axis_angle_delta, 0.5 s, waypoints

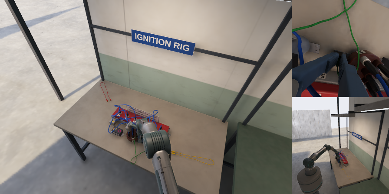R 701 225 52, 11 5 -99, 35 93 8, 7. Base. Camera 70 152 1179, 70 5 -71, 8 -100 2

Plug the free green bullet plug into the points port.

position: 0.0 -0.1 0.2; rotation: 0.08 0.99 -0.07 1.3; gripper: 0.0
